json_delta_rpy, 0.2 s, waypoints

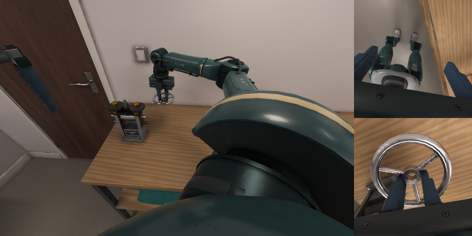R 481 -506 183, 0 0 -100, -94 -34 0, 26. L 351 -32 445, 0 0 -100, 0 -100 0, 110. Base. Head -54 41. Camera 79 -69 572, 44 -61 -66, -81 -58 0

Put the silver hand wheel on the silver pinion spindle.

{"right": {"position": {"x": 41.1, "y": 83.6, "z": 70.1}, "rotation": {"roll": 0.0, "pitch": 0.0, "yaw": -8.9}, "grip": 0.09}, "left": {"position": {"x": -0.2, "y": 0.4, "z": -0.2}}, "base": {"forward": 0.4, "left": 0.2, "turn_left": 0.0}}
